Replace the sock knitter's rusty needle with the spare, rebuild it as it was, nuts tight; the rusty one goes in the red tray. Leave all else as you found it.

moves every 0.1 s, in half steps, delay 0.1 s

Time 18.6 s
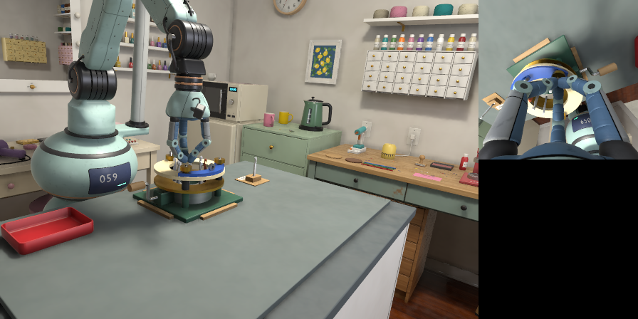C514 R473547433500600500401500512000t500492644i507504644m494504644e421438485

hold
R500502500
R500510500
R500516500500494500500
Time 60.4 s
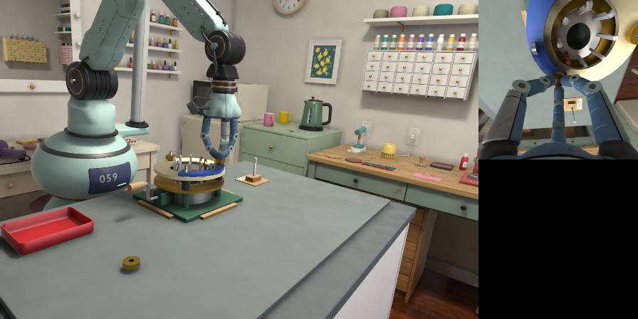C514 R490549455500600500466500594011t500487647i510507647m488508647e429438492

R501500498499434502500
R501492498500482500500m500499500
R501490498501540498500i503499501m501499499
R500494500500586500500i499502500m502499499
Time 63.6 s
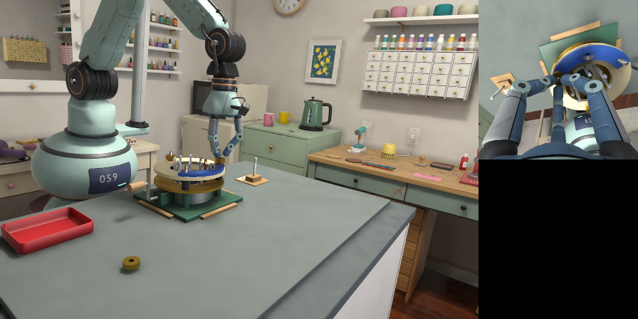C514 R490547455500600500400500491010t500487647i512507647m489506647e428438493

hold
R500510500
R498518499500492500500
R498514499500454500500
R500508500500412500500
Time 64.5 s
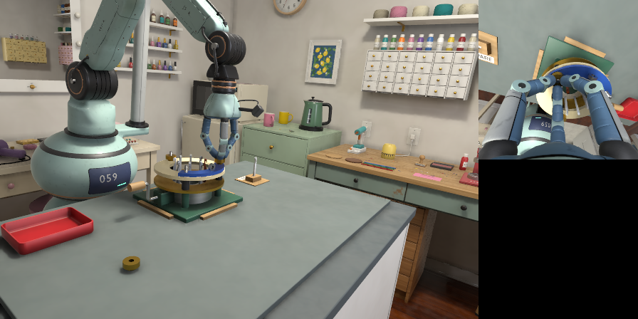C514 R490549455500600500433499426009t500487647i510507646m489505646e429438493

R500508500500388500500
R500508500502388501500i502500501
R500508500501388503500m499504502
R500508500499388502500
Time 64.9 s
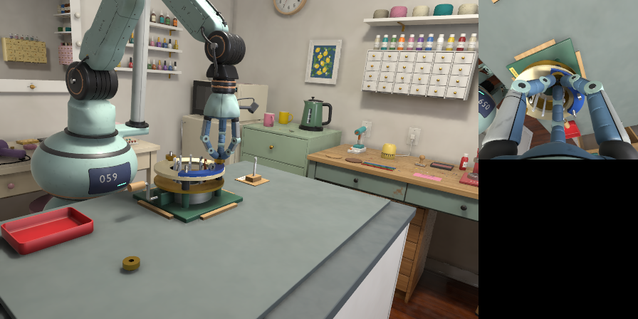C514 R490549455500600500509500400009t500486647i510507646m489505646e429438492

R500508500500388500500i503500502
R500508500500388500500t500501500m499505502
R500508500499388502500m498505502
R500508500499388502500m498505502
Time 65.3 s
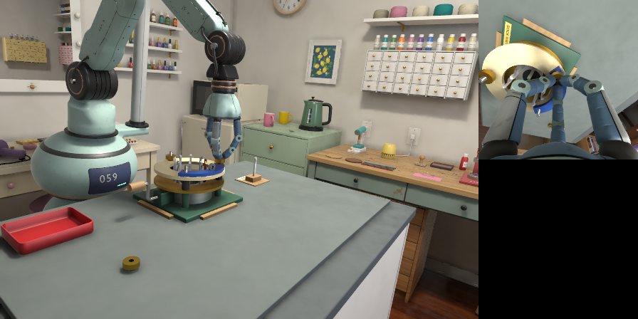C514 R491549455501600500579499439009t500486647i511507646m490505646e429438493

R498508499499386502500
R498508499499386502500m497505502
R498508499499388502500
R500508500499388502500
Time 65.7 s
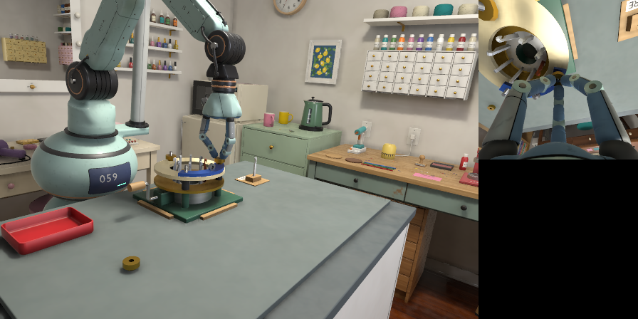C514 R491548455501600500599500517009t500487647i511507647m490507646e429438493

R500508500499388502500i503499502m496503502
R498508499499388502500
R499508497499386502500
R501508498500388500500
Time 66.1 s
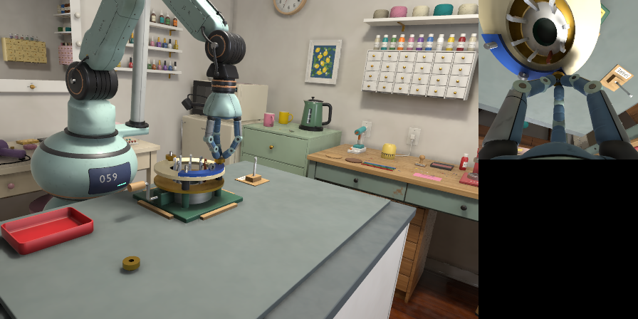C514 R490548455500600500555500584009t500487647i510507647m490508647e429438493

R501510498500390500500i504498501m496502502
R501510498500390500500
R501510498497386501500m496501501
R501508498498396499500i504498501
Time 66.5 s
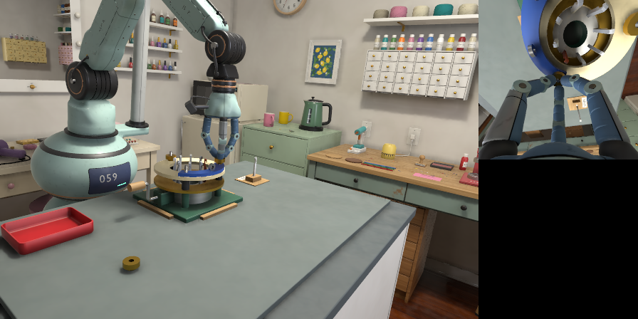C514 R490548455500600501476499597010t500487647i511507647m489508647e429438492

R501500498500434500500m495501502
R501492498500482500500i505497501m495500502
R501490498500540500500i503499501
R500494500500586500500i498501500m501499500
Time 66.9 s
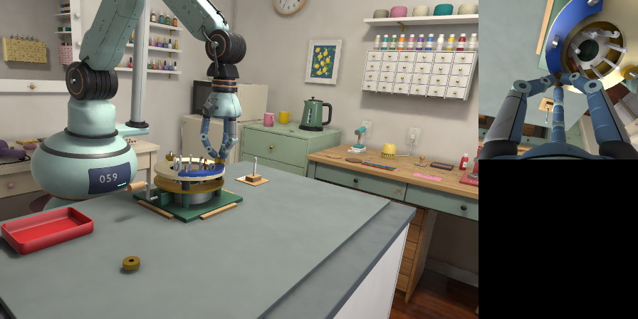C514 R490548455500600500434500575013t500487647i514505647m486508648e429438493

R500498500500606500500i497502499m503499499
R500500500500610500500
R500500500500610500500m503499499
R500500500500612500500
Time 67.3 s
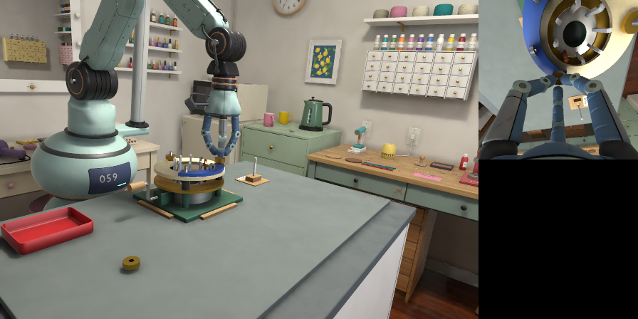C514 R490547455500600500498500600011t500487647i512506647m487507648e428438493

R500500500500610500500
R500502500500612500500
R500502500500610500500
R500500500501612498500
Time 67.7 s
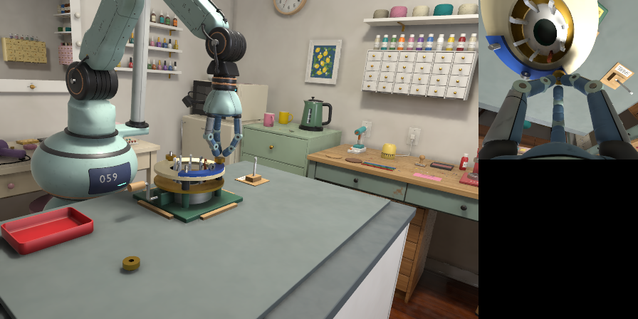C514 R490547455500600500573500569010t500487647i512507646m489507647e428438493

R500500500501610498500
R500500500502610501500
R500500500502610501500
R500500500500612500500
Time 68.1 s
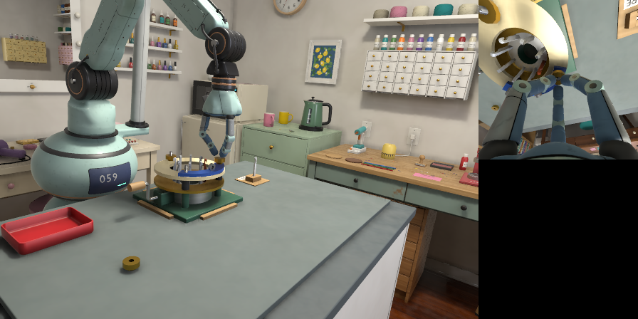C514 R490547455500600500600500493010t500487647i512507646m489507647e428438493

R500500500500612500500
R500500500501608498500
R500500500501612498500
R500500500500612500500
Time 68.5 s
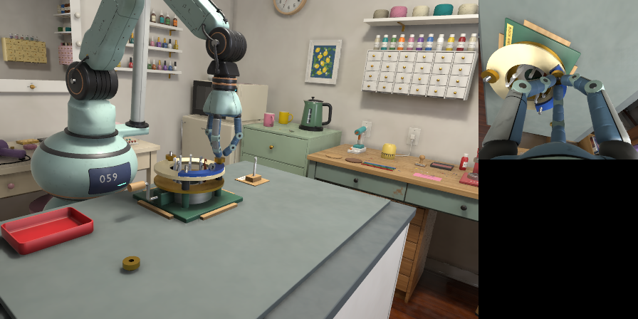C514 R491547455500600500563500422010t500487647i512507646m489507647e428438493

R500500500500610500500
R500500500500610500500
R500500500500610500500
R500502500500610500500
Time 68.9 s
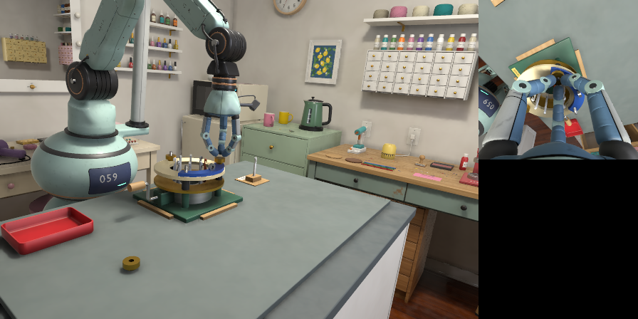C514 R490547455500600500485500401010t500487647i512507646m489507647e428438493

R500500500501610498500
R500500500501610498500
R500500500500612500500
R499500502502604501500
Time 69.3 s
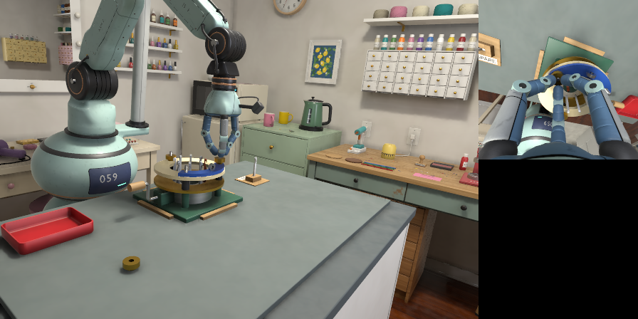C514 R491547455500600500417500444010t500487647i512507646m489507647e428438493

R500500500500564500500
R500500500500524500500
hold
hold
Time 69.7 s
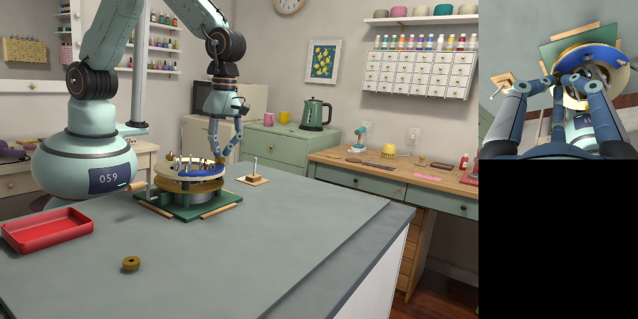C514 R490547455500600500400500490010t500487647i512507646m489507647e428438493

R500510500
R498518499500492500500
R498514499500454500500
R500508500500414500500
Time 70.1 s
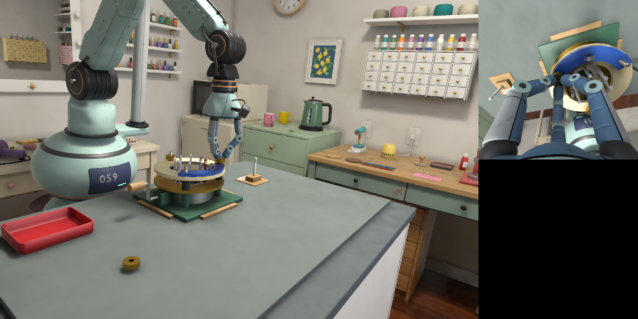C514 R490548455500600500401500488010t500487647i512506646m489506646e429438493

R501508498500392500500
R501508498500388500500i500500501m499502501
R501508498498386499500
R501508498498386499500m500503501
